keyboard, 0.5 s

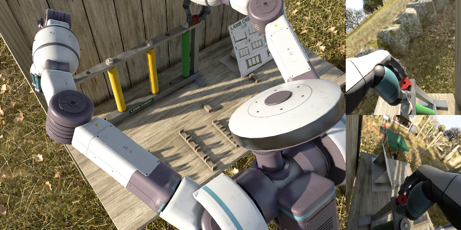R 77 921 1269, 0 100 0, 100 0 4, 24, tips 21 31 153, 34 77 155, 8 74 153. L -509 917 858, 0 100 0, 50 0 87, 40, tips 21 -27 153, 34 -88 154, 9 -88 154. Base. Camera 1326, -3 80 60, 100 4 0

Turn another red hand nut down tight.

R> x15 L> a1 s2 e2 x12 thumb 0 -8 0 index 0 4 0 middle 0 7 0
